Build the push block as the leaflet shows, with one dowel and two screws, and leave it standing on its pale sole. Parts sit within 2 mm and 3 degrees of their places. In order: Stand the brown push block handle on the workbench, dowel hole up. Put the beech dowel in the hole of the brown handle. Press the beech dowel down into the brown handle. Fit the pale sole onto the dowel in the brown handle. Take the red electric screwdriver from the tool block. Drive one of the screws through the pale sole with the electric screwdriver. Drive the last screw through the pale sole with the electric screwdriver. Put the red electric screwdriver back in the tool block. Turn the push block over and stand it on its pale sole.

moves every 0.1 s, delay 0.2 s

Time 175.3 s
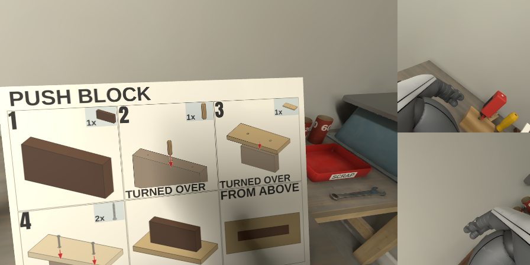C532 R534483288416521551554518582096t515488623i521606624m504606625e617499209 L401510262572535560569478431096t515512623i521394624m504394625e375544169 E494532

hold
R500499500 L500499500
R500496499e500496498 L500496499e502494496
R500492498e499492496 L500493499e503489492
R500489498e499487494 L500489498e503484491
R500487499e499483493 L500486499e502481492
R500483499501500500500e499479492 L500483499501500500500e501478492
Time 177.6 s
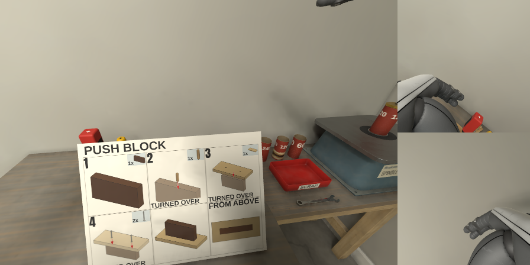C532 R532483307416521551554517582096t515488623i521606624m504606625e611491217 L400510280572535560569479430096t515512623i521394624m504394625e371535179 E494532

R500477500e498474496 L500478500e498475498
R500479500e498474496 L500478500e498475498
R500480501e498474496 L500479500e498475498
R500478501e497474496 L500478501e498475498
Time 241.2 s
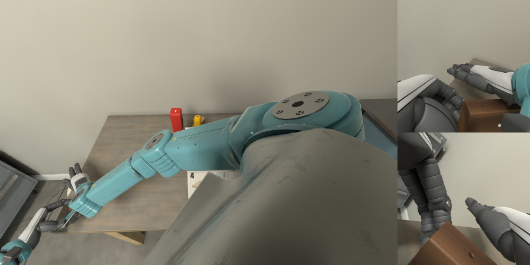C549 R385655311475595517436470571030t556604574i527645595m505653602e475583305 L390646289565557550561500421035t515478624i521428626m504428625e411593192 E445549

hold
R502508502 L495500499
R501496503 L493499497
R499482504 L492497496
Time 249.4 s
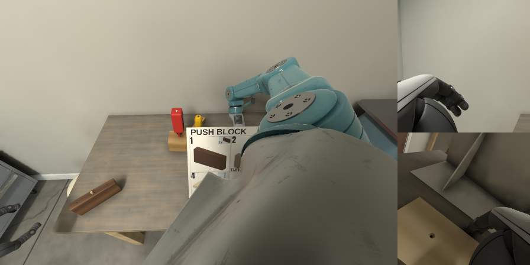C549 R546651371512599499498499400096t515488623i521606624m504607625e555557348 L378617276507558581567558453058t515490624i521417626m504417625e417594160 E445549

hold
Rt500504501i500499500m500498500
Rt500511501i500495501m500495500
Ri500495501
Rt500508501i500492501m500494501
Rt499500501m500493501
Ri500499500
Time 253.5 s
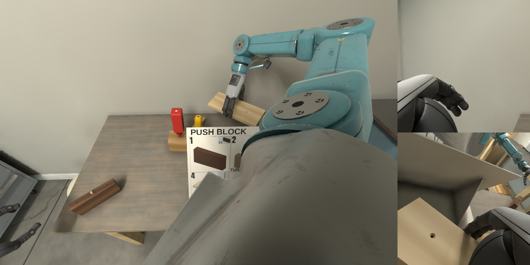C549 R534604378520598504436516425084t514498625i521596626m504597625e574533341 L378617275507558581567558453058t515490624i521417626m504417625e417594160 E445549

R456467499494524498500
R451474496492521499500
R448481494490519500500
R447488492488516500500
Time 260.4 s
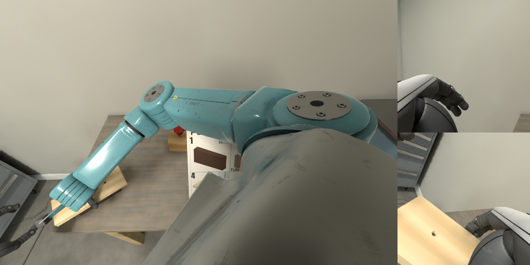C549 R403635300490599495442498581090t514494625i522599625m504599625e475562326 L378617275507558581567558453058t515490624i521417626m504417625e417594160 E445549

R500477500t500495499
R500479500t500495499
R500485500t501496499
R500492500i499500500
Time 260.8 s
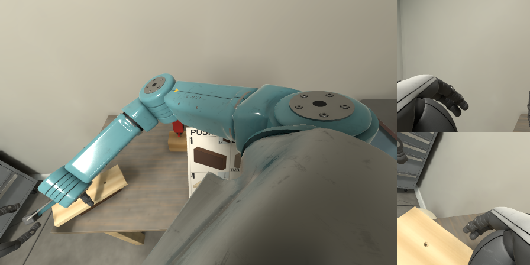C549 R403626300490599495442498581096t514491624i522605624m504606625e476558328 L378617275507558581567558453058t515490624i521417626m504417625e417594160 E445549

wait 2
R500500500
hold
Lt505498500i501496499m500499500
Lt530482499i501485498m500488502
Lt551458486i503464490m500464499
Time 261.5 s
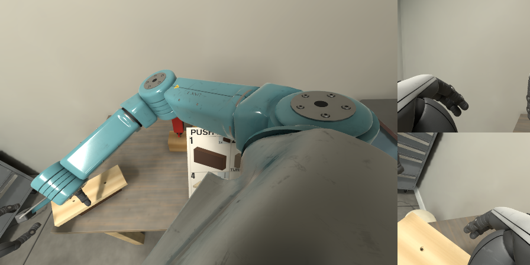C549 R403623300490599495442498581096t515488623i521606624m504606625e476556329 L378617275507558581567558453058t515490624i521417626m504417625e417594160 E445549

Lt550436468i504453481m500444486
Lt522427455i505457476m501445476
Lt491440460i503474481
Lt486468477
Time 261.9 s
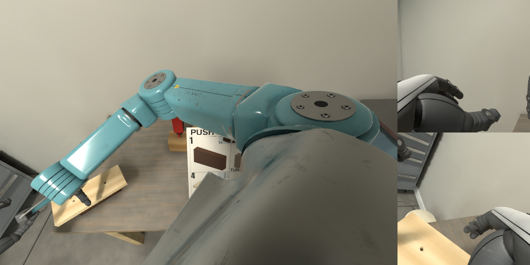C549 R403623300490599495442498581096t515488623i521606624m504606625e476556329 L378617275507558581567558453057t564455614i523384618m504383625e417594160 E445549

Lt491491495i499500500m500497498
Lt498508507i493522518m499522516
Lt493522513i490555529m499569520
Lt481534512i493581522m501600488
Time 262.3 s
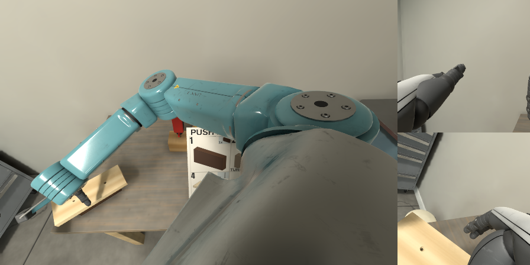C549 R403623300490599495442498581096t515488623i521606624m504606625e476556329 L378617275507558581567558453031t561399575i526359600m504349604e417594160 E445549

Lt469542501i497571508m502583459
Lt470536493i500544498m503542455
Lt479523493i501517497
Lt490512495i500506499
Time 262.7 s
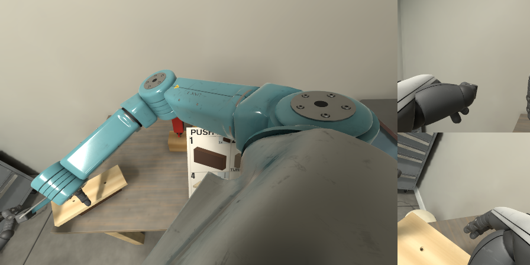C549 R403623300490599495442498581096t515488623i521606624m504606625e476556329 L378617275507558581567558453000t544430589i517434628m505446603e417594160 E445549

Lt495505497m500501494
hold
Lt498502499
Li500501500m500500499
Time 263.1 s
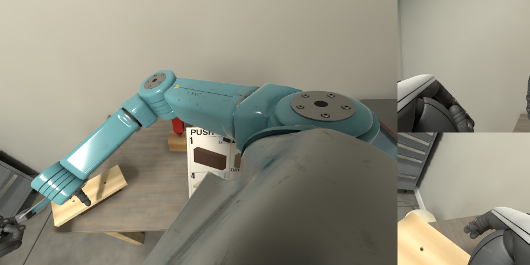C549 R403623300490599495442498581096t515488623i521606624m504606625e476556329 L378617275507558581567558453000t523454581i517450625m506456578e417594160 E445549

hold
hold
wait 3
Le499498500
hold
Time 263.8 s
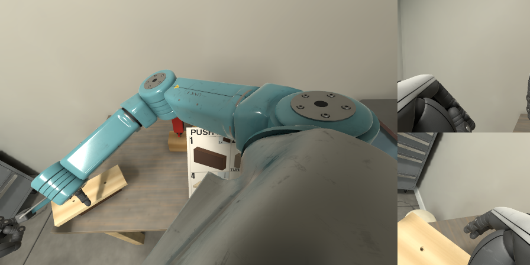C549 R403623300490599495442498581096t515488623i521606624m504606625e476556329 L378617275507558581567558453000t521456580i517453624m506457574e417594160 E445549

hold
hold
hold
R505499511502495503500t500503501i500493501m500496500 L503500502499499502500e499502500
R511498525504490506500t500509501i500487501m500490500e522492525 L506500505498498503500e501502502
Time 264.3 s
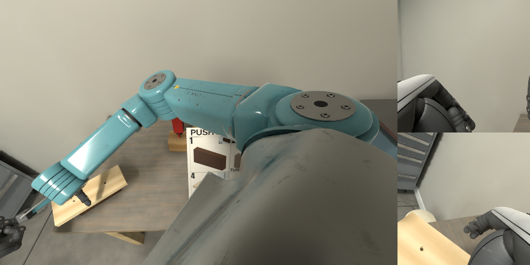C549 R403624300490599495442498581096t515488623i521606624m504606625e476556329 L377618275507558581567558453000t521456580i517453624m506457574e417594160 E445549

R517495539505486509500t500511501i500485501m500488500e536489536 L510500509497497505500e502504504
R522491544506483508500t500512500i500488500m500488500e546486539 L513499513496495508500e503505506
R524481542507484501500t500511500i500495500m500488500e543477533 L516497516495494510500e505507509
R523470537507487493500t500510500i500496500m500494500e533466524 L517495518495493512500e507508512
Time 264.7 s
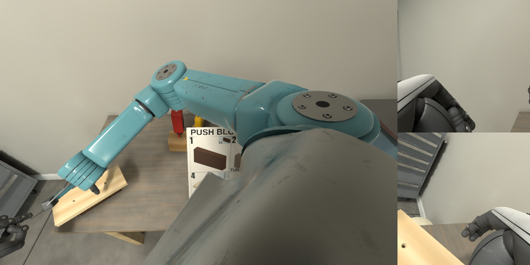C549 R407622309483598498433489573085t515496625i521593625m504598625e484553338 L379618276507560580566557451000t521456580i517453624m506457574e417595160 E445549

R521460528508492485500i500496500m500495500e517456514 L517498516495494511500e507509513
R520455521508496480500i500498500m500499500e506454505 L517502514494495510500e507509514
R523454517506501480500t500513500i500491500m500495500e504457501 L518501515493496510500e508509516
R527455517504507483500t500502500i500499500m500499500 L518501516493496510500e509508518
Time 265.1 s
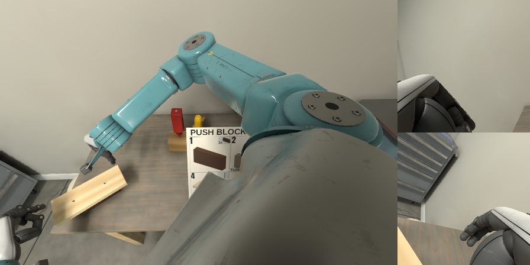C549 R417611325490599506419488557065t515508624i521586625m504588625e498540348 L385618283491566575561563452000t521456580i517453624m506457574e420598164 E445549

R533459517501514490500t500512499i500491499m500495499 L519501516493496510500
R537463517499521496500t500495500i500503500m500499500 L518501516493495509500
R539469516498525501500 L518501516493495509500
R540474516497526504500 L518501516494496510500
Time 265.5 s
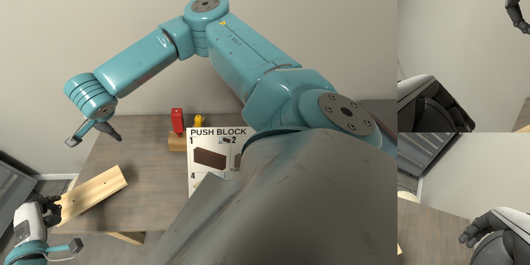C549 R429592333512599511423503564053t515514624i521581625m504585625e503525350 L393619289477570567555567449000t521456580i517453624m506457574e424601172 E445549

R542481519497527505500t500496500m500501500 L518503516494496510500
R543488522498528505500e536498506 L517504515494496509500
R544500526499527505500e538503505 L513508511495497506500
R545509529500525505500 L507513507497498504500
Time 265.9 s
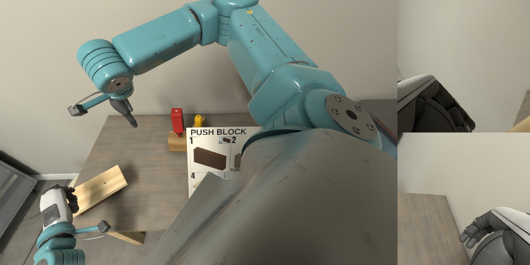C549 R446581340510599503450503587058t515510625i521584626m504584625e517522353 L399620295463572559549569446000t521456580i517453624m506457574e429605181 E445549

R543517530500522504500 L504515503
R539520529501519503500 L502514501e503500502
R531518524501515502500 L500512500500500500500
R522512517501511501500 L499509500
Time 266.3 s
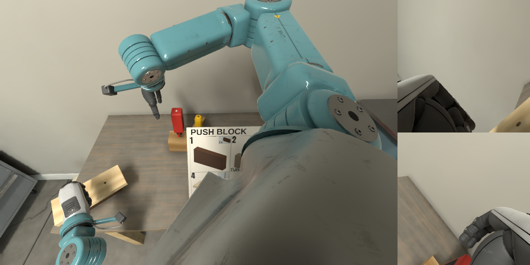C549 R464584351502600499484501599060t515510625i521584626m504585625e534526355 L403624298456572554546570444000t521456580i517453624m506457574e434607186 E445549

R512507509500506500500
hold
hold
R499500500501500500500
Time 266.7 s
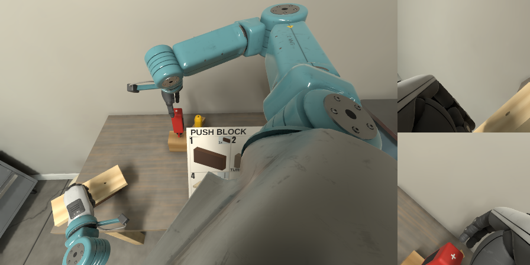C549 R474589359500600500501500600060t515510625i521584626m504585625e544530354 L403628298456572554546570444000t521456580i517453624m506457574e435607186 E445549

hold
hold
R501507507 L500503500
R502515513 L500505500
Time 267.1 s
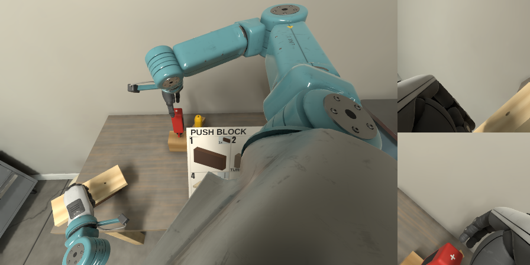C549 R474590359500600500501500600060t515510625i521584626m504585625e543530354 L403628298456572554546570444000t521456580i517453624m506457574e435607186 E445549

R503525513 L500506500
R502532508 L500506500
R501537503 L500507500
R500537501e492507502 L500507500
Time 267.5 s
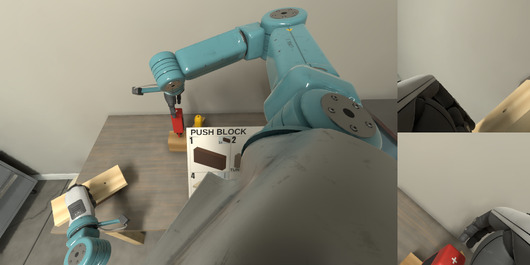C549 R475595363500600500501500600060t515509625i521584626m504585625e544532354 L403630298456572554546570444000t521456580i517453624m506457574e435607186 E445549

R500533500 L500506500
R500526500 L500506500
R500519500 L500508500
R499512500 L499509500
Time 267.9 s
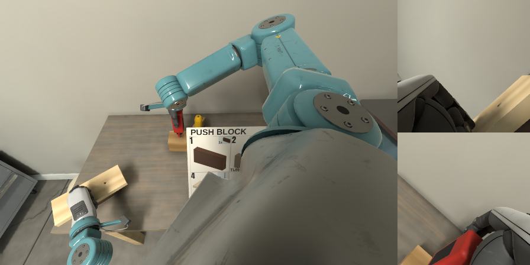C549 R475610364500600500501500600060t515509625i521584626m504585625e541536355 L403632298456572554546570445000t521456580i517452624m506457574e436608186 E445549

R499506500
L499508499i501503499
Li501504499
hold
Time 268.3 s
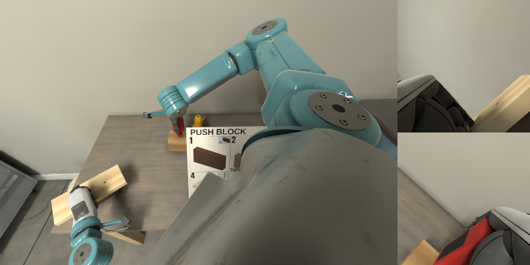C549 R475616364500600500501500600060t515509625i521584626m504585625e539538355 L403632299456571555545570445000t521456580i517449625m506457574e436608187 E445549

L499508500t499500500
Rt500505500i500496500m500496500 Li500505498
Ri500495500m500495500 Li501506498
Rt500505500 Li501507498
Rt500504500i500495500m500495500 Li501506498
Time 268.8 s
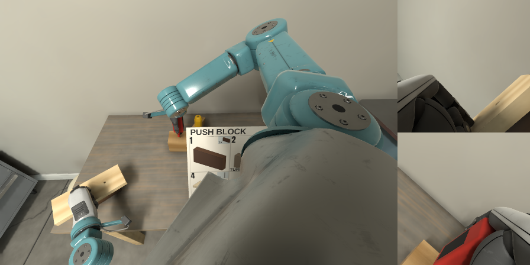C549 R475616364500600500501500600059t515510625i521583626m504584625e539538355 L403632299456571555545570445000t521455580i517449626m506457574e437608186 E445549

Rt500504500i500495500m500495500 Lt500501501i501507498
Rt500504500i500495500m500495500 Li501507498
Rt500504500i500494500m500495500 Li501507497
Rt500504500i500498500m500495500 Li501508497
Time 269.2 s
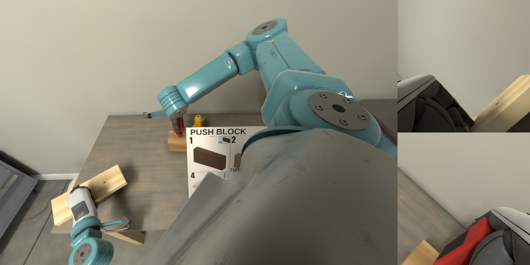C549 R475616364500600500501500600046t515516625i521577626m504578625e539538355 L403632299456571555545570445000t521456580i517450625m506457574e437608186 E445549

Rt500504499i500496499m500499500 Li501507498
Rt501523494i500484496m500493498 Li501506498
R499501500499500500500t504540484i499472490m500487495 Lt500499500i501505498
Rt505547479i499466487m500483494
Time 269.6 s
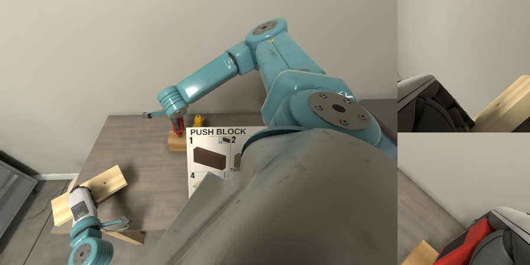C549 R475616364500600501501499600040t516519624i521574626m504574625e539538355 L403632299456571555545570445000t521456581i517453624m506457574e437608186 E445549

Rt505545479
Rt505546478i501465486m501481493 Li501504498
R500500501m501482494
hold
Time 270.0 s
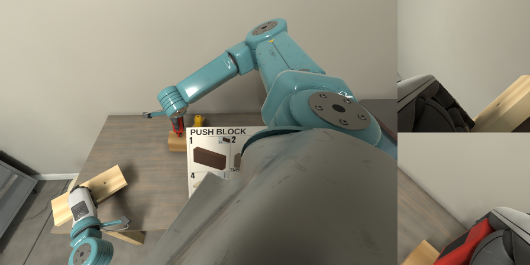C549 R475616363500600500501500600035t516523624i517573625m503573625e539538355 L403632299456571555545570445000t521456581i517452624m506457574e437608186 E445549

hold
R499490501 Li500504499
R499479501
R499467501
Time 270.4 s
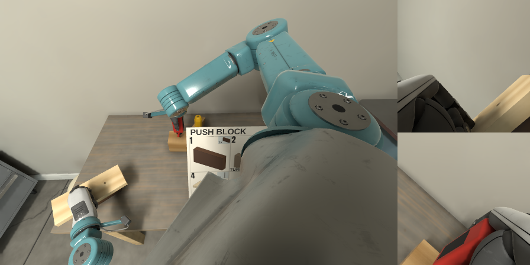C549 R475616364500600500501500600035t516523624i520573625m503573625e539538355 L403632299456571555545570445000t521456581i518453624m506457574e437608186 E445549

R500460500 Li501506497
R501457502
R503458505
R509461515 Li500503499
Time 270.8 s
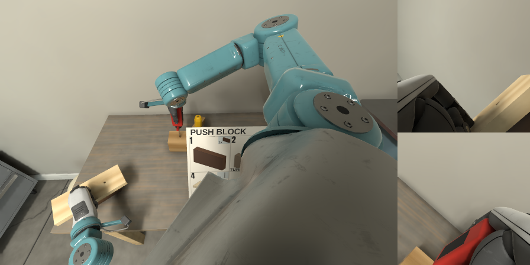C549 R475604364500600500501500600035t516523624i520573625m503573625e543535354 L403632299456571555545570445000t521455581i517450625m506457574e437608186 E445549

R516465525 Li501509497
R523476534 Lt500501500
R525489537501500499500
R524508536 Li502510497
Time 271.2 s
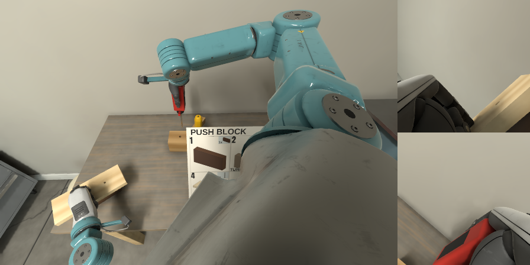C549 R479588369500600500501500600035t516523624i520573625m503573625e552532352 L403632299456571555545570445000t521455580i517449625m506457574e437608186 E445549

R521524532 Li501507498
R517533525t503546478 Li502509496
R512534518
R506529510
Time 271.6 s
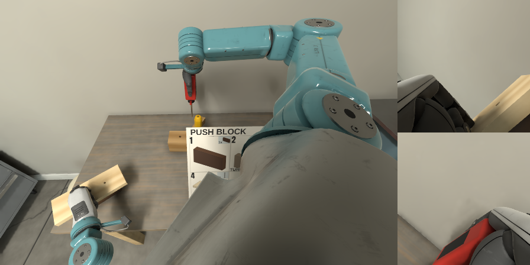C549 R490590384501600500501500600035t516523624i520573625m503573625e562535349 L403632299456571555545570445000t521456581i517452625m506457574e437608186 E445549

R502522504 Li501509497
R499512501
Li501510496
Li501509497
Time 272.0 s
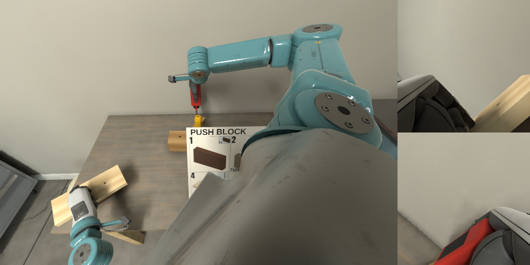C549 R493602389501600501501499600035t514523624i520572625m503573625e563537348 L403632299456571555545570445000t521456581i518452625m506457574e437608186 E445549

R499499500
hold
Li501507497
hold
R498501499
R496503497 Li501506498
R496505498
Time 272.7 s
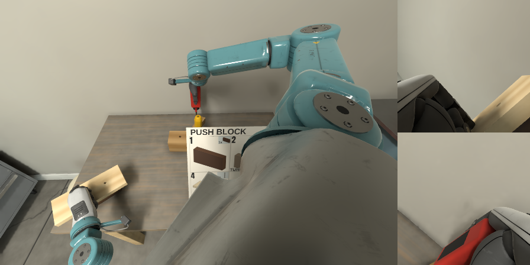C549 R493603388501600501501499600035t514523624i520572625m503573625e562538348 L403632299456571555545571445000t521456581i517454624m506457574e436608186 E445549

R498506499
R500506500
R500505501
R499503501
